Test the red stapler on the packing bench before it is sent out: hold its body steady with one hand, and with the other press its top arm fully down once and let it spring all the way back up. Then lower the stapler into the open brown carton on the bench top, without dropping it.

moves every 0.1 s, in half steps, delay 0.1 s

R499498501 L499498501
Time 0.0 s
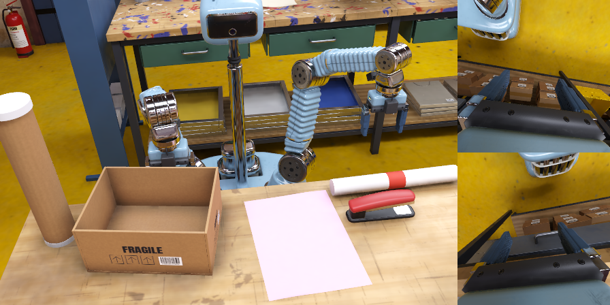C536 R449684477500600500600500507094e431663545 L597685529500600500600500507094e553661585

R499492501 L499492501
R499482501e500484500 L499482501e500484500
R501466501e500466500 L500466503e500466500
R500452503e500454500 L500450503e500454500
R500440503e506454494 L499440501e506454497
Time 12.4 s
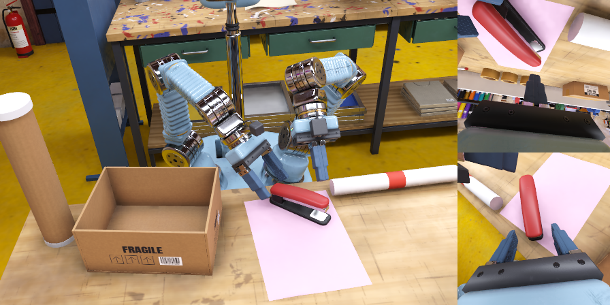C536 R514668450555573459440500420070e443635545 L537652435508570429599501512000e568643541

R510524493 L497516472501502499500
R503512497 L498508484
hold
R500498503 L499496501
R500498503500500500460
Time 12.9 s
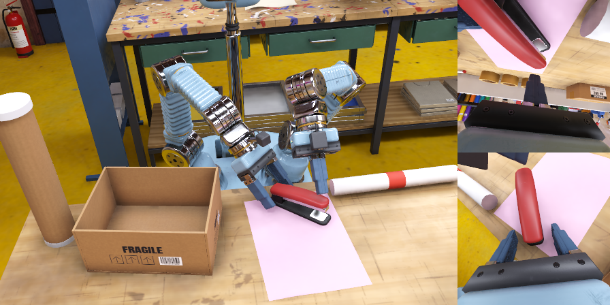C536 R515673448554574459440500420070e446635543 L536655430508571430599500511000e567645535

R500498503501500501460
R499496501500500500460
R499496501500500500460
R499496501500500500461
hold
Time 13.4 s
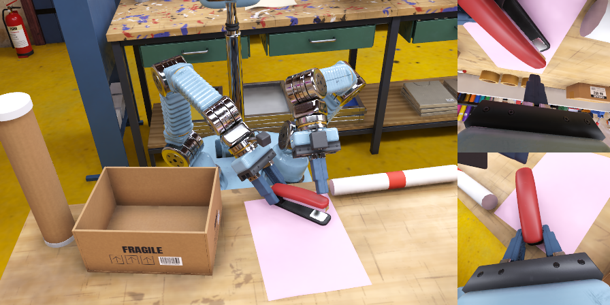C536 R516673448554574460440500420037e446635543 L536655430508571430599500511000e567645535

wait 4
R499496501
hold
hold
L499508501
L500518503500502500500
L500524503
L500522503501500501500
L500522503504500501500
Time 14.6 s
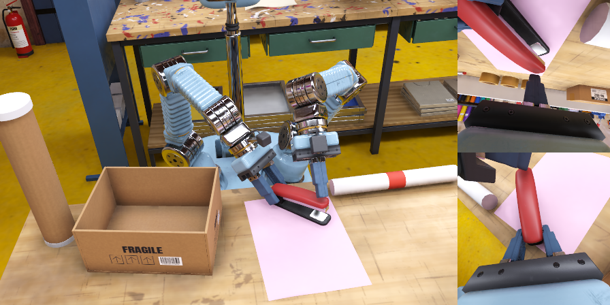C536 R516673448554574460440500420037e447636543 L536658430507571430599500510000e568645537

L500526503506500500500
L501530501506498500500
L500532503507498501500
L500534503e508510489
L501534501508500500500e508510489
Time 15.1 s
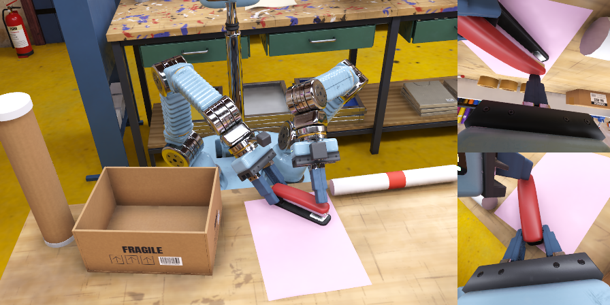C536 R516673448554574460440500420037e447635543 L536662431507572431599500511000e569645537

L501532501e505508489
L499534501
hold
hold
hold
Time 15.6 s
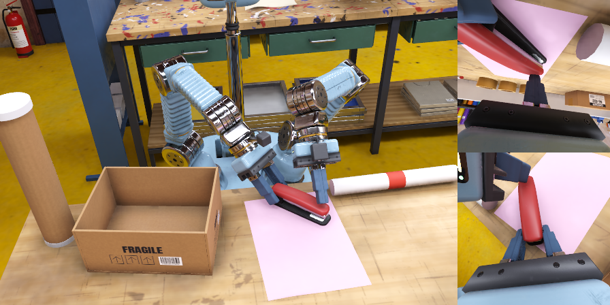C536 R516673448554574460440500420037e447636542 L537663432508572431599500511000e570645537

L496522496
L494510494506502500500
L494494494503502500500
L497480497500502500500
L497470497497500500500
L499464501497500500500
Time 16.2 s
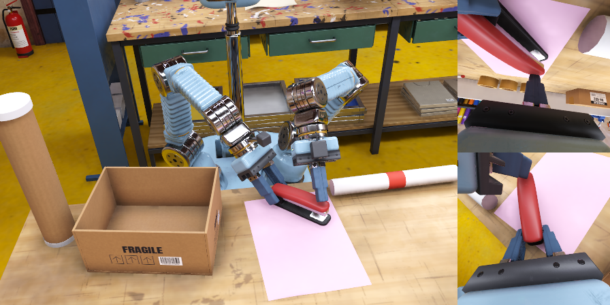C536 R516673448554574460440500420037e447636542 L536661431507572431599500510000e569646536

L503464528500504497500
R497496503500500500521 L508462566503508494500
L513464599503510491500
L518470611505510491531
L518476614507512490500
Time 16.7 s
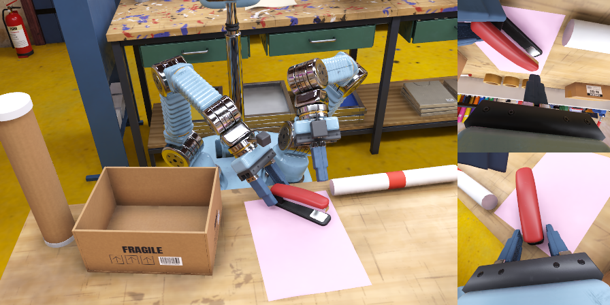C536 R515672448554574460440500420057e446636543 L538653441507572431600497506000e570642546

R503496500 L519478610508512491540
R515490490 L518480600508510491540
R531482477499500499500 L515482589507510493540
R539484468 L511486572507508493540
R540490469 L510486556504506496536
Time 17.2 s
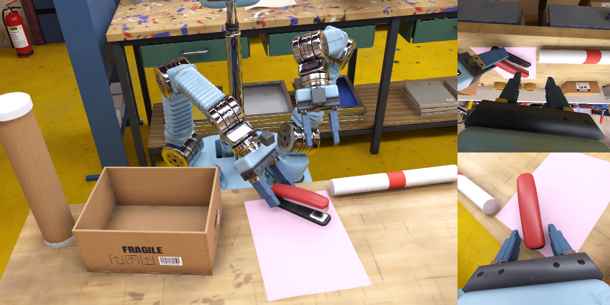C536 R518671446554574460440500420058e450637540 L542648466506575434599489496058e567635573

R536498474499500499500 L505492532
R529500478499502499460 L502494516501502499500
R517500488499502499460
R506500497499500499460
R499498501499500499460
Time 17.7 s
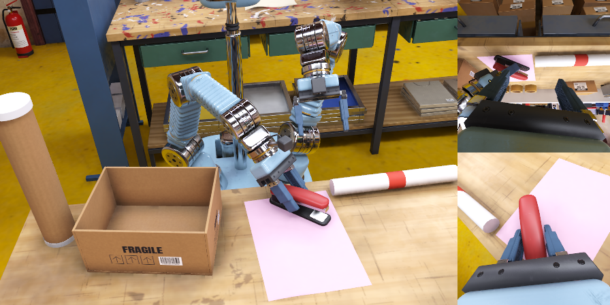C536 R527671440554574459439500420040e458640534 L543646474505576435599487493094e564634581

R496494501
R489472503500504500500
R475444506500508500500
R449416510501516499500
R428406511503522500500
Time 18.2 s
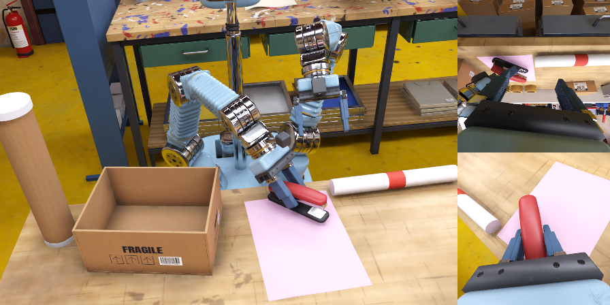C536 R524666440553574458438500422039e458640535 L543646474505576435599487493094e564634581

R410406505503526500500
R404410499503528500500
R398414488500528500500 L499498501
R395420479499526501500
R390432470496524501500
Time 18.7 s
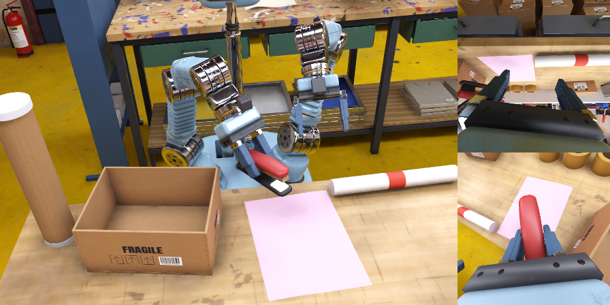C536 R504644440543574449422502437039e453639536 L543646474505576435599487493094e564634581

R387444461496522501500
R385460458494518500500
R386478457493512499500
R396496461494504497500
R409508465496498499500
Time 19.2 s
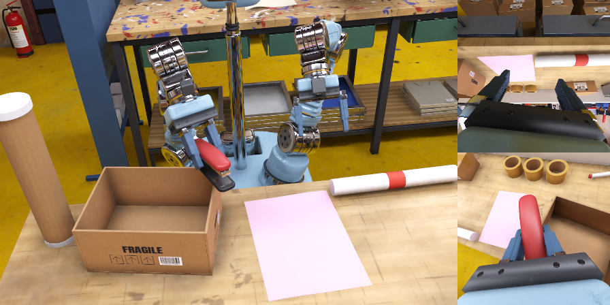C536 R476633431534573440413499451039e448643525 L543647474505576435599487493094e564634581

R432520473497492500500
R450520480497492500500
R473512491500494500500
hold
hold
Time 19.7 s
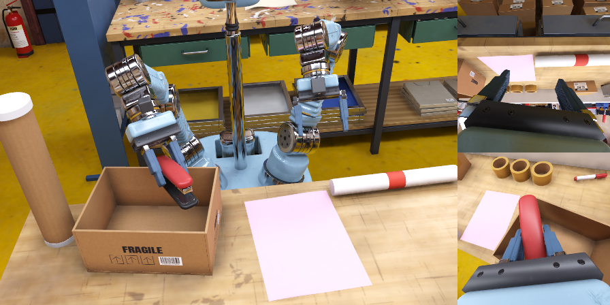C536 R460637424537571440415499447039e440645521 L543646474505576435599487493094e564634581

hold
hold
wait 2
R500498503
hold
R500498503
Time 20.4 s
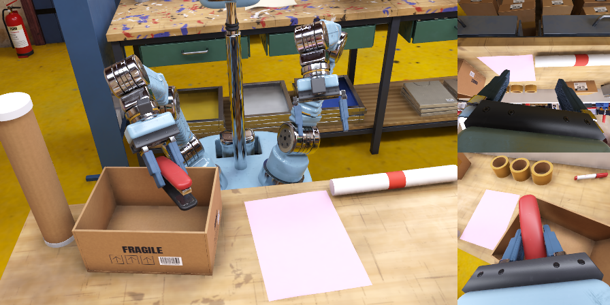C536 R460637424537571441415499447039e440646521 L543646474506576435599487493094e564634581

hold
hold
hold
R491520497501490501500
R483546489504480501500
R478572479504470501500
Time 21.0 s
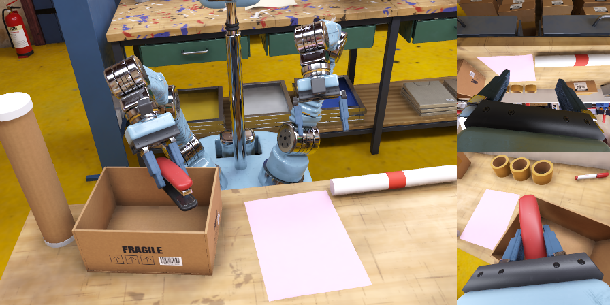C536 R460639424538572441417499445039e439646521 L543646474505576435599487493094e564634581

R481582476503466500500
R487586479500466500500
R491580483500470500500
R494568489500478500500
R494556494500486500500
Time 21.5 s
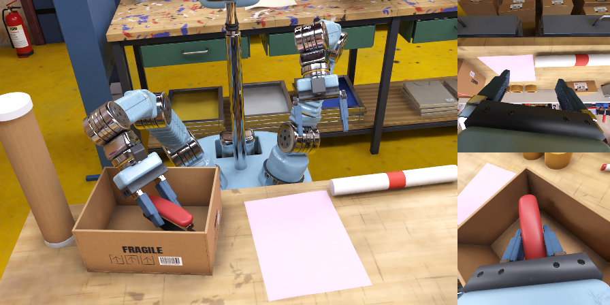C536 R456659418551573455434500425039e433649517 L543646474505576435599487493094e564634581

R497542500
R499528501
R500512503
hold
hold
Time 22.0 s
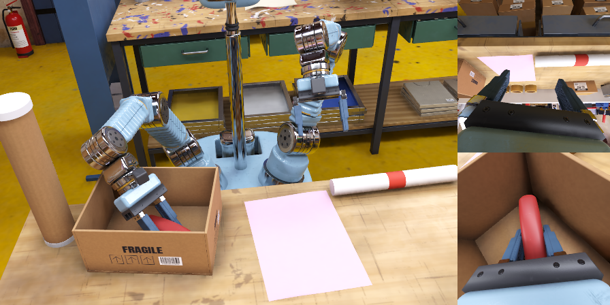C536 R455669417554573458439500421039e431648518 L543646474506576435599487493094e564634581

hold
R499500501500500500517
hold
hold
hold
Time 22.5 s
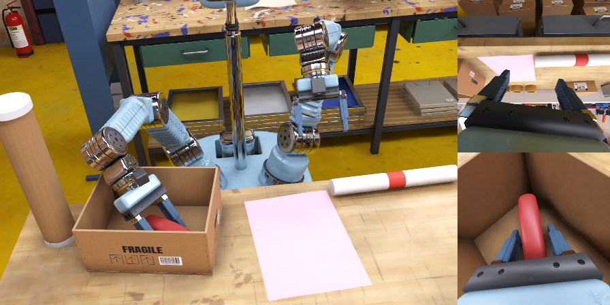C536 R455670417554573459439500421056e431649518 L543647474506576435599487493094e564634581

R501482501499500499500
R501460501
R500434503494504497500
R499414507489508492500
R497402514483510486500
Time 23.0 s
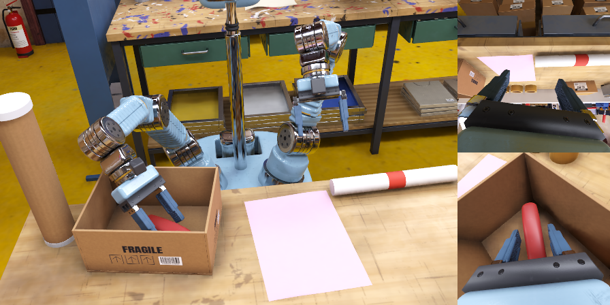C536 R455661417554572456438499422056e431650516 L543647474506576435599487493094e564634581

R499402524478514482500
R499410530477516481538
R501420534478516482500
R499434530481514485500
R501446525486510486500
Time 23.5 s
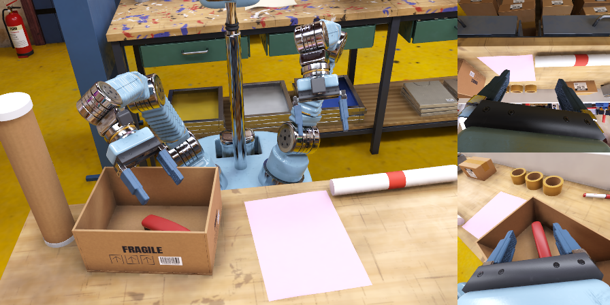C536 R455640423557554438429496430083e428642530 L543646474506576435599487493094e564634581

R500462517490506490500
R502480510
hold
hold
hold
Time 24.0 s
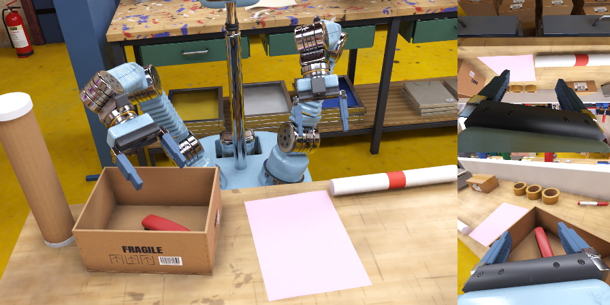C536 R455634426557547433426496433094e425639538 L543646474506576435599487493094e564634581

hold
hold
hold
hold
hold
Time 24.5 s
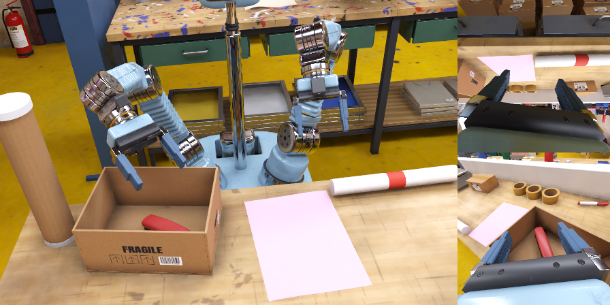C536 R455634426557547433426496433094e425639538 L543646474506576435599487493094e564634581

hold
hold
hold
hold
hold
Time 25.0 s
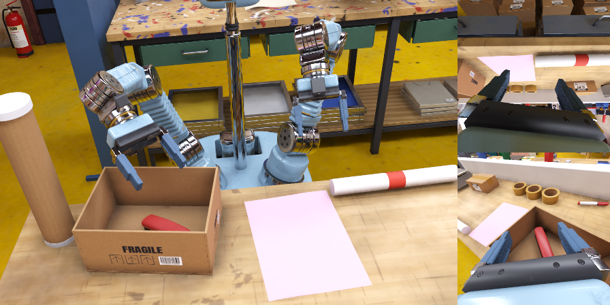C536 R455634426557547433426496433094e425639538 L543646474506576435599487493094e564634581

done
